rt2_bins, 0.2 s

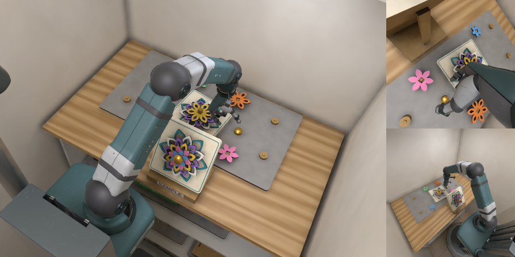R 596 -102 125, 10 -59 -80, -12 79 -60, 47, tips 15 4 125, 15 89 126, 6 43 75. Base. Camera -218 -365 1209, 53 26 -81, 52 -85 7

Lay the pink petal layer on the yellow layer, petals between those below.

0 122 115 123 132 143 149 130 128 128 128 128 128 128 128 128 128 128 128 128
